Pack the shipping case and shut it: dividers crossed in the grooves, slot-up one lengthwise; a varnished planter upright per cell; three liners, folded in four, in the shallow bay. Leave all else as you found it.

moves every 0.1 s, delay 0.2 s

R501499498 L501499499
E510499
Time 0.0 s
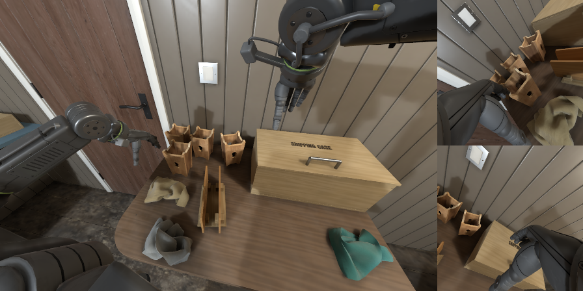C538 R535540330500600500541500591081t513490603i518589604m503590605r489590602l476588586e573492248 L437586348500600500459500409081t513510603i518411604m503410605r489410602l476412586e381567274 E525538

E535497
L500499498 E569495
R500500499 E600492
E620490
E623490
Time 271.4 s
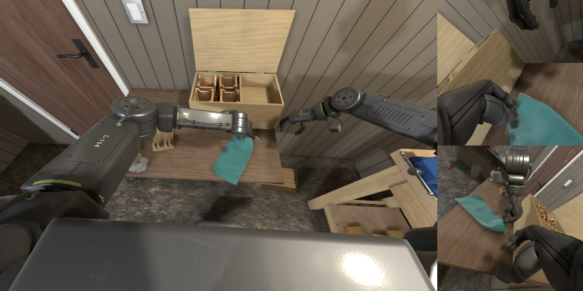C558 R573619344500600500408500539043t513512604i520566605m506567605r492534555l482533550e621554271 L530638351500600500450500413000t512466604i521459605m505461604r492464547l482465543e447571315 E503557

L503507506
L505509508
L505510510
L506512512
L506512512
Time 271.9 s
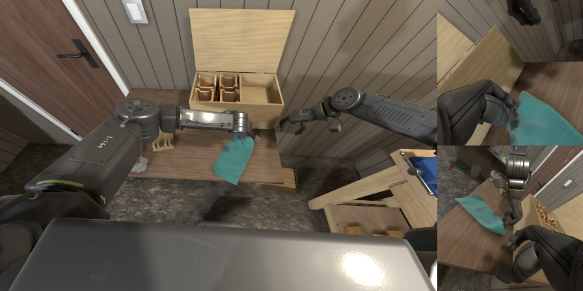C558 R573619344500600500408500539043t513512604i520566605m506567605r492534555l482533550e621554271 L531641354500600500450500413000t512466604i521459605m505461604r492464547l482465543e450573314 E503557

L505512510
L504510508
L503509506
L502509504
L501509503
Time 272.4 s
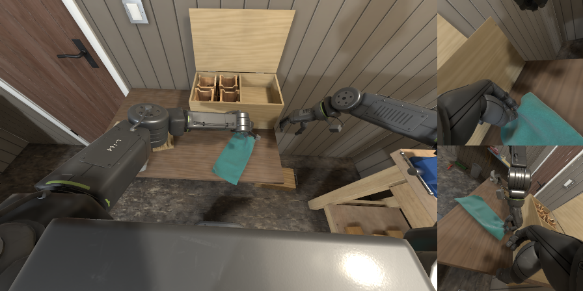C558 R573619344500600500408500539043t513512604i520566605m506567605r492534555l482533550e621554271 L534646358500600500450500413000t512466604i521459605m505461604r492464547l482465543e455576313 E503557

L500509502
L500508501
L499506500
L499504500
hold
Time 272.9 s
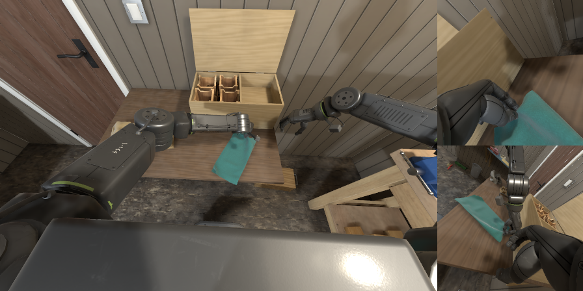C558 R573619344500600500408500539043t513512604i520566605m506567605r492534555l482533550e621554271 L535650360500600500450500413000t512466604i521459605m505461604r492464547l482465543e457578312 E503557

L499500499
hold
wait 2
Li496508497
Lt502492497i498502499m500498500r500501501l500500501
Lt501506499i501491500m501489501r500502505l500501503
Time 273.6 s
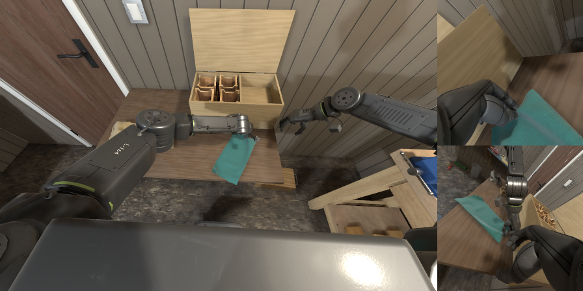C558 R573619344500600500408500539043t513512604i520566605m506567605r492534555l482533550e621554271 L535650360500600500450500413000t512466604i521459605m505461604r492464547l482465543e458579312 E503557

Lt501515500i501484501m501480502l501503505
Lt501517500i500485499m500485501l501502505
Lt500512501i500487500m499488501r500500502
Li499493500r500500502l500500502
Lt500501500
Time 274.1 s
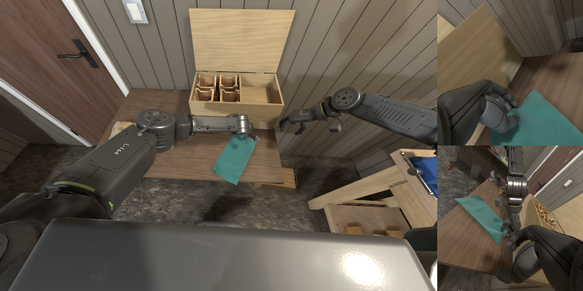C558 R573619344500600500408500539043t513512604i520566605m506567605r492534555l482533550e621554271 L535650360500600500450500413023t513480604i521445605m506444605r492466552l482468548e458579312 E503557

Li499499500r500500502l500500501
hold
Lr500500502
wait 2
L499496499i500499500m500499500
L499494499t500501501i500498500m500498500
L499489499
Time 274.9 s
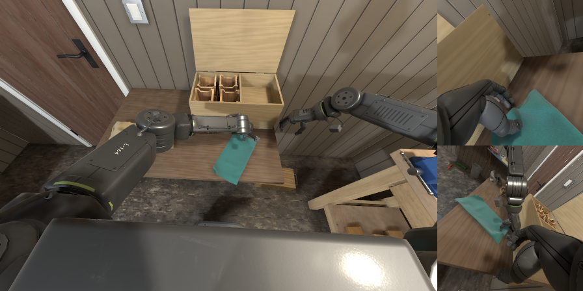C558 R573619344500600500408500539043t513512604i520566605m506567605r492534555l482533550e621554271 L535650360500600500450500413030t513482604i520439606m505439606r492466556l482467550e458579312 E503557

L499486499t500502500i500498499m500498499
L500482499i500498500
L499480499i500499500m500499500e498487505
L499478498t500503500i500498500m500497500
L497478495t500503500i500498500
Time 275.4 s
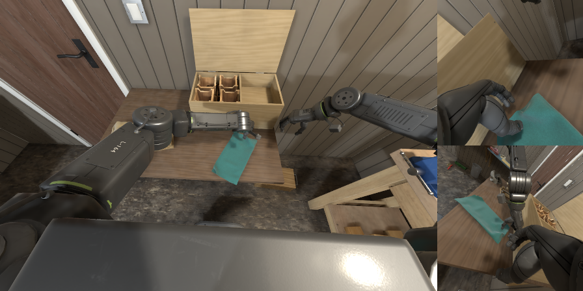C558 R573619344500600500408500539043t513512604i520566605m506567605r492534555l482533550e621554271 L535644360500600500450500413035t512484604i520436605m505437605r492466556l482467550e456576313 E503557

L495480490t500504500i500496500m500496500
L492483485i500498500m500498500
L488488478t500505500i500495500m500496500
L486491473t500502500i500498500m500498500
L484493471t500505500i500495500m500495500
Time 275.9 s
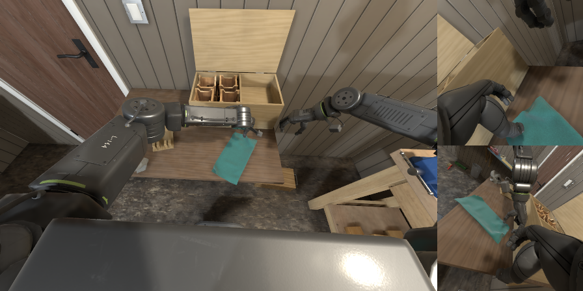C558 R573619344500600500408500539043t513512604i520566605m506567605r492534555l482533550e621554271 L533637356500600501450500413044t512489604i520433605m505433605r492466556l482467550e451571315 E503557

L484494472t500502500i500498500m500498500e481496501
L485495474t500505500i500495500m500495500
L487496476t500502500i500498500m500498500
L490497480t500504500i500496500m500496500
L492497485i500498500
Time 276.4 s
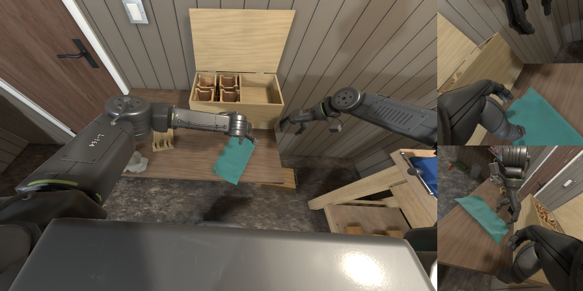C558 R573619344500600500408500539043t513512604i520566605m506567605r492534555l482533550e621554271 L527635344500600501450501413055t512494604i520427605m505427605r492466556l482467550e442570315 E503557

L494498489i500498500
L495499492
L497499495
hold
hold
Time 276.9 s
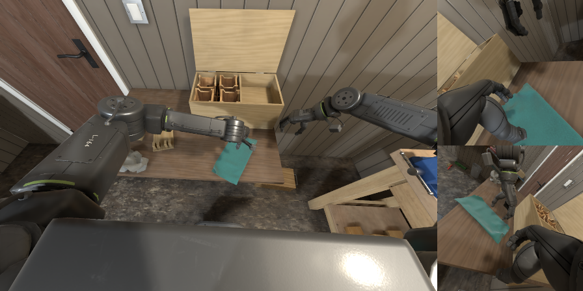C558 R573619344500600500408500539043t513512604i520566605m506567605r492534555l482533550e621554271 L525634341500600500450500413059t512496605i520425605m505425605r492466556l482467550e440570315 E503557

hold
L498501498
L497503497
L495506495
L493508494
L491511492
L490513491
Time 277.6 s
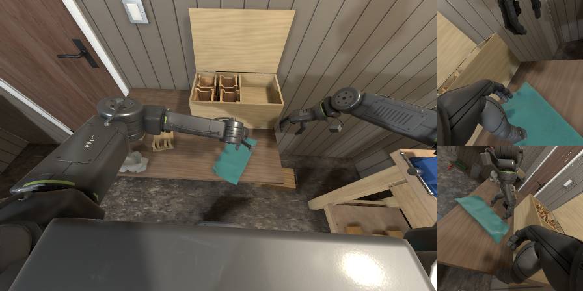C558 R573619344500600500408500539043t513512604i520566605m506567605r492534555l482533550e621554271 L524636340500600500450500413059t512496605i520425605m505425605r492466556l482467550e439572314 E503557

L489516490e494507497
L490518490
L492519492
L494519494
L495518496
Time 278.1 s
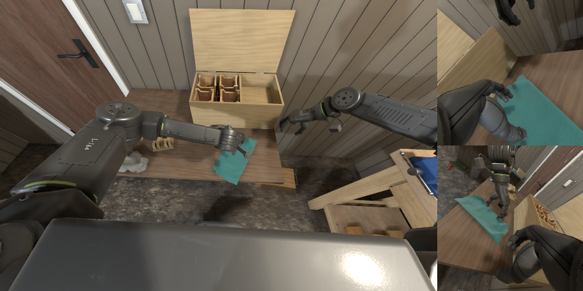C558 R573619344500600500408500539043t513512604i520566605m506567605r492534555l482533550e621554271 L520643336500600500450500413059t512496605i520425605m505425605r492466556l482467550e436575313 E503557

L497516498
L498512499
L499510499
L499507499
L499506499
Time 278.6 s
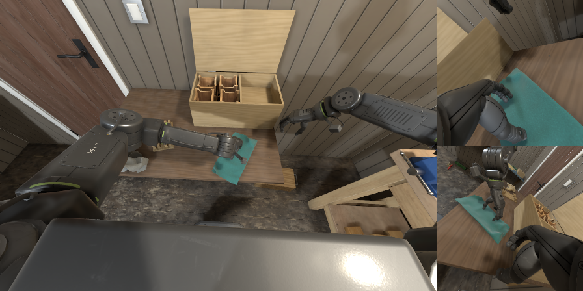C558 R573619344500600500408500539043t513512604i520566605m506567605r492534555l482533550e621554271 L519649336500600500450500413059t512496605i520425605m505425605r492466556l482467550e436579311 E503557

L499505499
L500504499
L500503499
hold
hold
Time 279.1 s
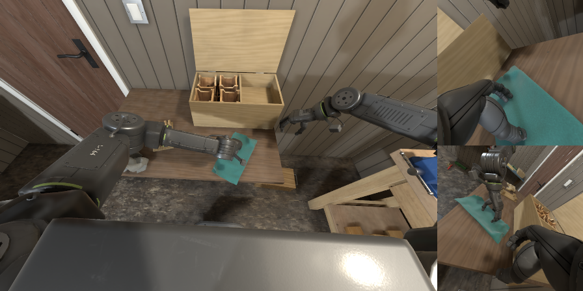C558 R573619344500600500408500539043t513512604i520566605m506567605r492534555l482533550e621554271 L519652336500600500450500413059t512497605i520425605m505425605r492466556l482467550e436580311 E503557

Lt501497500i500502500m500503500
Lt501495500i500504500m500505500
Li500505500
Lt500495500i500505500m500505500
Lt500495500i500505500m500505500
Lt500495500i500505500m500505500
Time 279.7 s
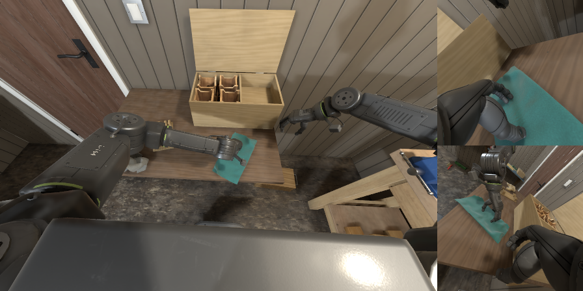C558 R573619344500600500408500539043t513512604i520566605m506567605r492534555l482533550e621554271 L520652336500600500450500413051t512493604i520429605m505430605r492466556l482467550e437581311 E503557

Lt500495500i500505500m500505500
Lt500495500i500505500m500505500
Lt500495500i500505500m500504500
Li500505500m500504500
Lt500495500i500505500m500504500
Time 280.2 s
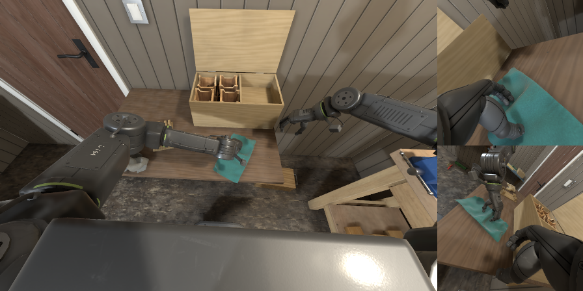C558 R573619344500600500408500539043t513512604i520566605m506567605r492534555l482533550e621554271 L520652336500600500450500413040t512488604i520435605m505436605r492466556l482467550e437581311 E503557

Li500505500m500504500
Lt500495500i500505500m500504500
Lt500495500i500505500m500504500
Li500505500m500504500
Lt500495500i500505500m500504500
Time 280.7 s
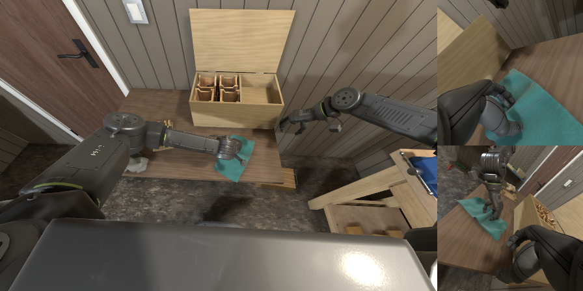C558 R573619344500600500408500539043t513512604i520566605m506567605r492534555l482533550e621554271 L520652336500600500450500413029t512484605i520441605m505442605r492466556l482467550e437580311 E503557

Lt500495500i500506500m500504500
Lt500495500i500506500m500504500
Lt501494500i500506500m500504501
Lt501494500i500506500m500504501
Lt500494500i500506500m500505500
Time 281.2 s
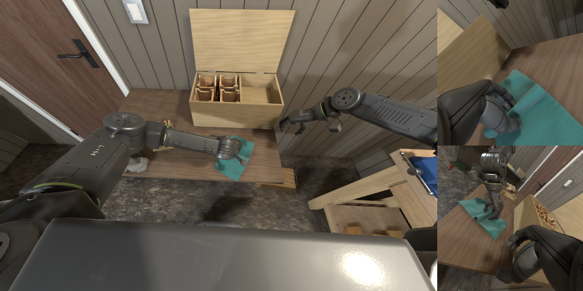C557 R573619344500600500408500539043t513512604i520566605m506567605r492534555l482533550e621554271 L520651336500600500450500413017t512478605i520449606m505448605r492466556l482467550e437580311 E503557

Lt500494500i500507500m500506500
Lt500494500i500507500m500506500
Lt500493500i500507499m500506500
Lt500492500i500507498m500506500
Lt500491499m500503499
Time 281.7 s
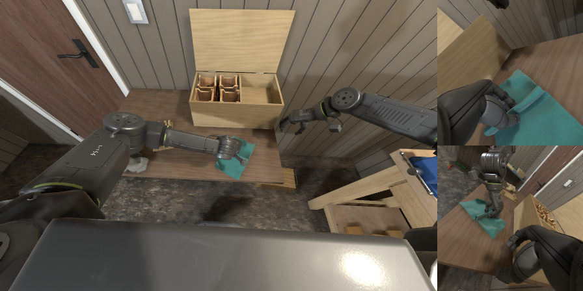C557 R573619344500600500408500539043t513512604i520566605m506567605r492534555l482533550e621554271 L520651336500600500450500413005t512473605i520457606m506455606r492466556l482467550e437580311 E503557

Lt501489497i499505498m499505498
Lt502480493i497509496m499510495r500500498l500499498
Lt503473489i495512494m498514493l501500498
Lt503473489r500500497l501500498
Ll501500498
Li495513494r500500498
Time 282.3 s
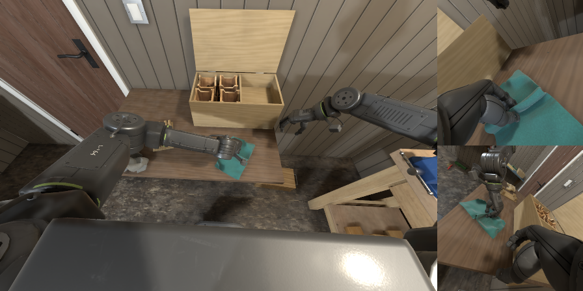C557 R573619344500600500408500539043t513512604i520566605m506567605r492534555l482533550e621554271 L520651336500600500450500413000t512471606i520458605m507457606r492466553l483467548e437580311 E503557

Lr500500498l500500498
Lr500500498l500500498
Lr500500498
Lr500500498l500500498
Lr500500498l500499498
hold
Lr500499499
R499499499 L498501498l500499499
R499498498 L498500498r499499499
R499496497500501500500 L499498499r499499499
R499494495 L499495499
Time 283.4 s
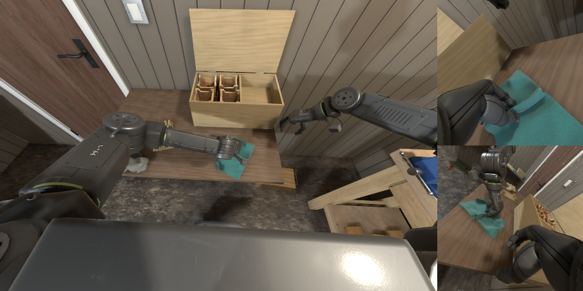C558 R573619344500600500408500539043t513512604i520566605m506567605r492534555l482533550e621554271 L519651336500600500450500413000t512471606i521459605m507457606r492466548l482465543e436580311 E503557

R499492492 L499491499t503473489r500499499
R500490490500501500500 L499487499r500499499e500490504
R500488487 L499483499
R500486485500502500500 L499480499
R499483483 L499477499
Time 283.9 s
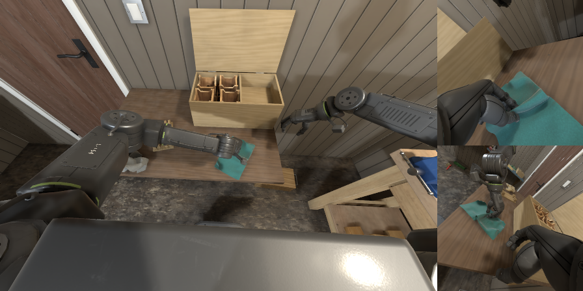C558 R573616341500600500408500540043t513512604i520566605m506567605r492534555l482533550e622553268 L519647336500600500450500413000t512471606i521459605m507457606r492464547l482465542e436578312 E503557

R499481481500502500500 L499474500
R499480479500502500500 L499472499
R500480478500502500500 L499472499
R500480478500502500500 L499471499
R500479479500502500500 L499471499e498480505
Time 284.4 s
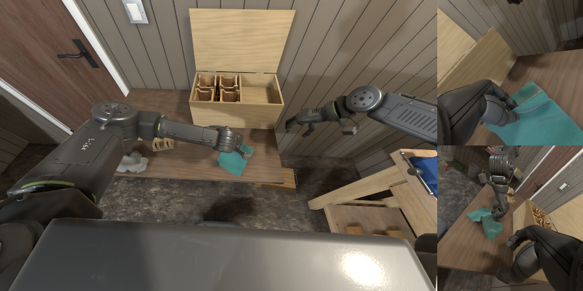C558 R573609333500600500410500543043t513512604i520566605m506567605r492534555l482533550e626551260 L519637336500600500450500413000t512471606i521459605m507457606r492464547l482465542e434572313 E503557

R499479479500502500500 L499471500e499479505
R499479479 L499471499e499481504
R499480480500502500500 L499471499
R499482481 L499471500499499500500
R499485484499502500500 L499471500499498501500
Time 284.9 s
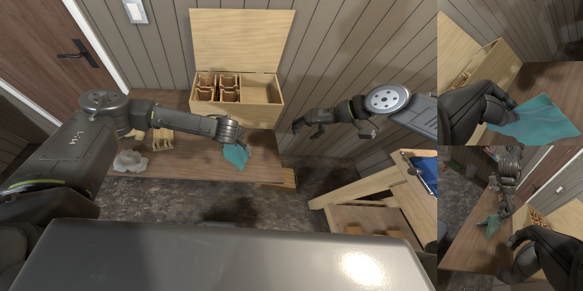C558 R573600325500600501411500545043t513512604i520566605m506567605r492534555l482533550e628550251 L519625336500600500450500413000t512471606i521459605m507457606r492464547l482465542e433565315 E503557

R500487486 L499470501498496501500
R500489489 L500471500497495501500e504480503
R500491491500501500500 L500472501497495501500e507471504
R499494493e501500495 L500475501497495502500e508469503
R499496495e500501498 L499478501497495502500e507471502
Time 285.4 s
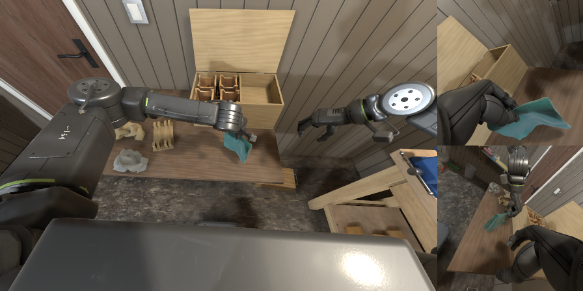C557 R574595320500600500412500547043t513512604i520566605m506567605r492534555l482533550e629550245 L520614336499600497455497411000t512471606i521460605m507457606r492464547l482465542e434557316 E503557

R499496497e500497499 L499481500497496501500e506476501
L499485500498496501500e504479500
Re500499501 L499488500e505482500
L499491500499498501500e506485500
Le504489500
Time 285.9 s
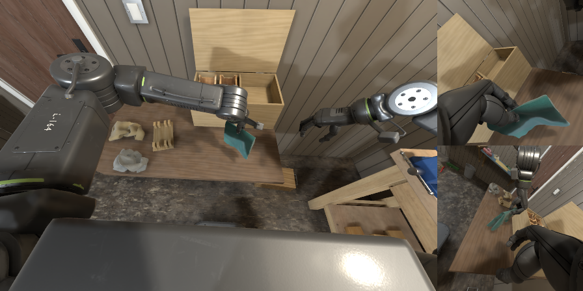C558 R574593319500600500412500547043t513512604i520566605m506567605r492534555l482533550e629550244 L519605337497600494460493409000t512471606i521460605m507457606r492464547l482465542e436546317 E503557

L499497499
hold
hold
hold
hold
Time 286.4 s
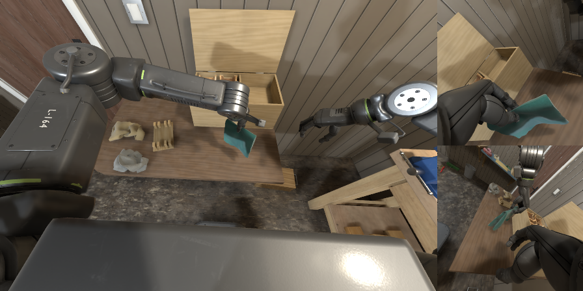C558 R574594319500600500412500547043t513512604i520566605m506567605r492534555l482533550e629550244 L520605337497600493461492408000t512471606i521460605m507457606r492464547l482465542e437544317 E503557

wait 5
B502498500
B511493500
B523485500
B534477500
B543471500
B548467500
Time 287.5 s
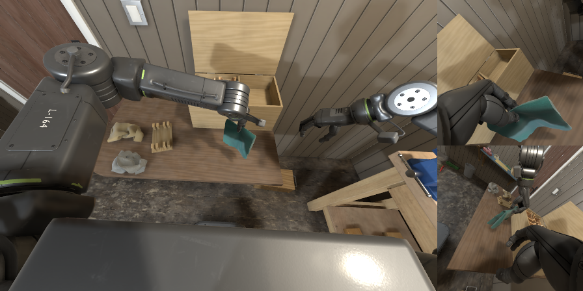C557 R574594320500600500412500547043t513512604i520566605m506567605r492534555l482533550e632550249 L520604338497600494461493408000t512471606i521460605m507457606r492464547l482465542e440544321 E503557

B549466500
B546469500
B539474500
B529480500
B517488500
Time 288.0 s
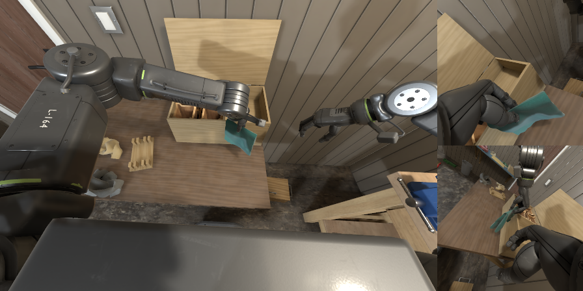C558 R573595318500600500412500547043t513512604i520566605m506567605r492534555l482533550e628550243 L519605336496600493461492408000t512471606i521460605m507457606r492464547l482465542e435544316 E503557

hold
hold
hold
hold
hold
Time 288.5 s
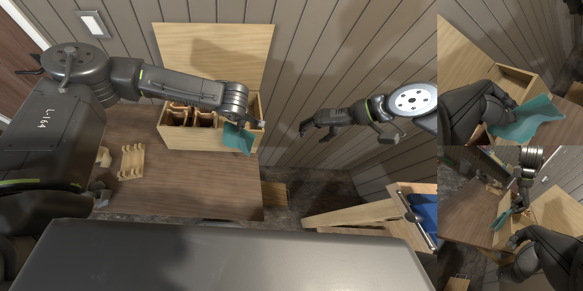C557 R573594319500600500412500547043t513512604i520566605m506567605r492534555l482533550e629550244 L519605336497600493461493408000t512471606i521460605m507457606r492464547l482465542e436544317 E503557

hold
hold
hold
hold
hold
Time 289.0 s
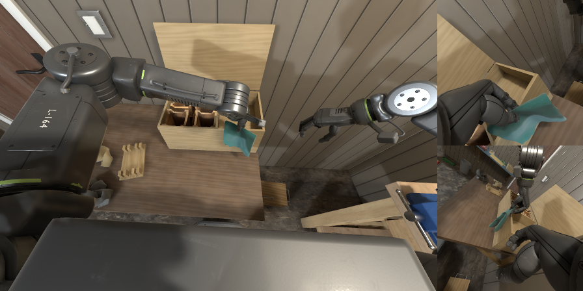C558 R574594319500600500412500547043t513512604i520566605m506567605r492534555l482533550e629550244 L519605337497600493461492408000t512471606i521460605m507457606r492464547l482465542e436544316 E503557

hold
hold
hold
hold
hold
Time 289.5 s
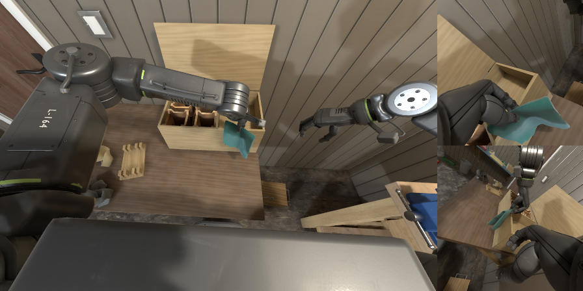C558 R574594319500600500412500547043t513512604i520566605m506567605r492534555l482533550e629550244 L520605337497600493461492408000t512471606i521460605m507457606r492464547l482465542e437544317 E503557

hold
hold
hold
hold
hold
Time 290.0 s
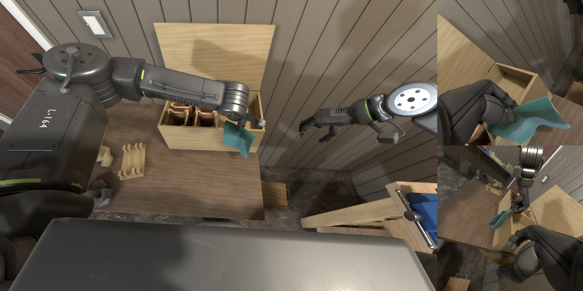C558 R574594319500600500412500547043t513512604i520566605m506567605r492534555l482533550e629550244 L520605337497600493461492408000t512471606i521460605m507457606r492464547l482465542e437544317 E503557

hold
hold
hold
hold
hold
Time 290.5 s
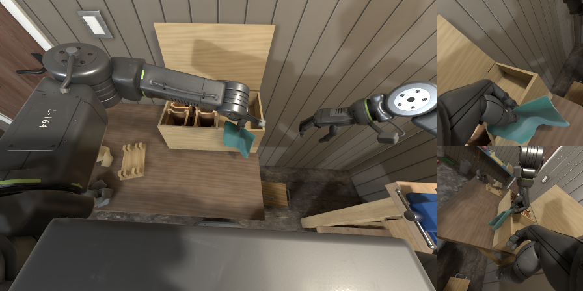C558 R574594319500600500412500547043t513512604i520566605m506567605r492534555l482533550e629550244 L520605337497600493461492408000t512471606i521460605m507457606r492464547l482465542e437544317 E503557

hold
hold
hold
hold
L499499500
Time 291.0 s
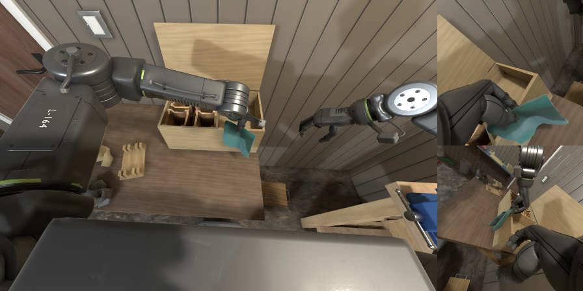C558 R574594319500600500412500547043t513512604i520566605m506567605r492534555l482533550e629550244 L520605337497600493461492408000t512471606i521460605m507457606r492464547l482465542e437544317 E503557

L499499501500499500500e504494500
L499498503499498500500e504488499
L500496505499497500500e505486499
L500495507499496500500
L500494509498494500500
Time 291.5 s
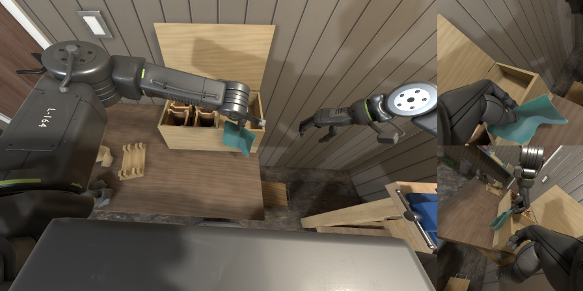C558 R574594319500600500412500547043t513512604i520566605m506567605r492534555l482533550e629550244 L520605338497600492462492408000t512471606i521460605m507457606r492464547l482465542e438541317 E503557

L499494511498493500500
L499492513497492501500
L500491516497491501500
L500491518497490501500
L500492519497489501500
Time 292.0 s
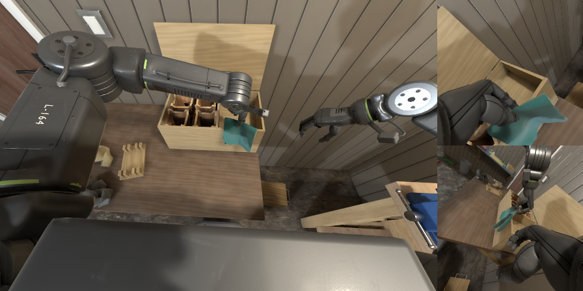C558 R574594319500600500412500547043t513512604i520566605m506567605r492534555l482533550e629550244 L520602343497599488472488405000t511471606i521460605m507457606r492464547l482465542e440539317 E503557

L500493519497489501500e514494500
L500495519497490500500e515489499
L500497520498491500500e515491499
L500501522498492500500e514498500
L500504523498493500500
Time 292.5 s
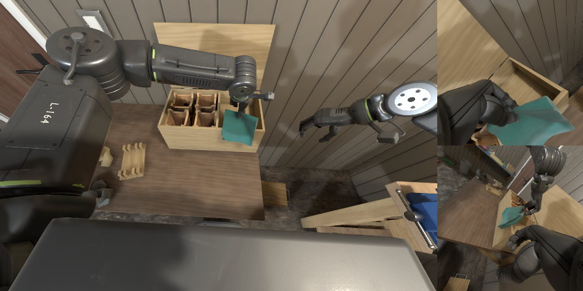C558 R574594319500600500412500547043t513512604i520566605m506567605r492534555l482533550e629550244 L520600351498599483486483402000t511471606i521460605m507457606r492464547l482465542e445537316 E503557

L500507524498494500500
L499510523499495500500
L499511522499495500500
L499511522499495500500
L500512522499495500500
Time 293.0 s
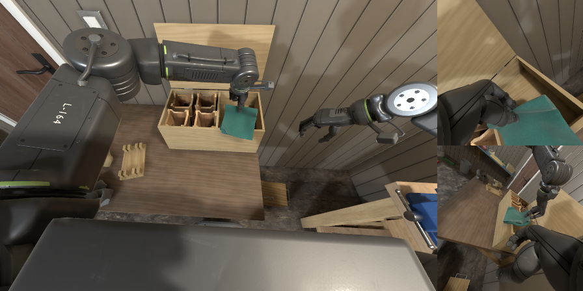C558 R574595319500600500412500547043t513512604i520566605m506567605r492534555l482533550e629550244 L521603360499598480494480402000t511471606i521460605m507457606r492464547l482465542e450540317 E503557

L500513521499495500500
L500515520498496500500
L499515519
L500516516498499500500
Re500501502 L499515513e515521498
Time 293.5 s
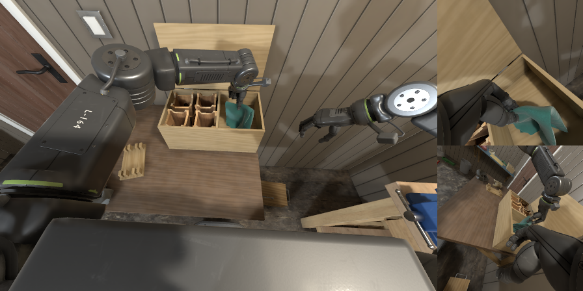C558 R574595319500600500412500547043t513512604i520566605m506567605r492534555l482533550e629550244 L521608369500597477501477403000t511471606i521460605m507457606r492464547l482465542e457547317 E503557

L500513510499500500500e514521498
L499511507e509520498
L499508505499500499500
L498506503
hold
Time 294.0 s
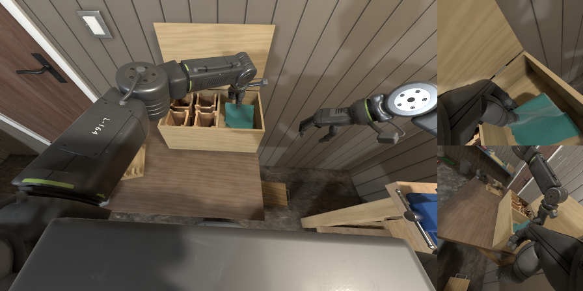C558 R574594319500600500412500547043t513512604i520566605m506567605r492534555l482533550e629550244 L521614375500597475501475403000t511471606i521460605m507457606r492464547l482465542e461554316 E503557

L499501500
L499500499
hold
hold
hold
L499500500
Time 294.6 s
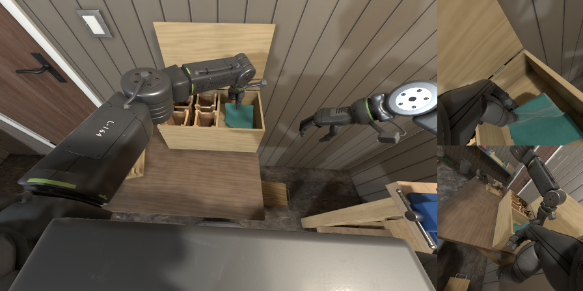C558 R574594319500600500412500547043t513512604i520566605m506567605r492534555l482533550e629550244 L521615375501597474501474403000t511471606i521460605m507457606r492464547l482465542e462555316 E503557

L499502501
L499504502
L499506504
L500508505500500501500
L500509506
L500511506
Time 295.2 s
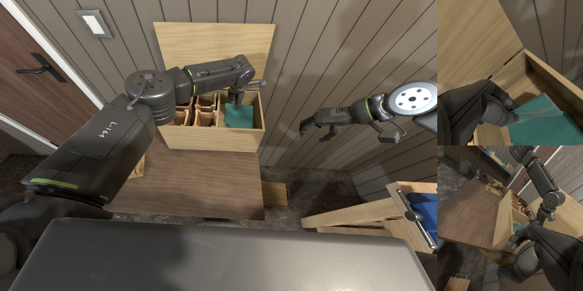C558 R574594319500600500412500547043t513512604i520566605m506567605r492534555l482533550e629550244 L522617377501597474501474403000t511471606i521460605m507457606r492464547l482465542e464556316 E503557

L499511506500499500500
L499512505
L499512503
L499511502
L499510501
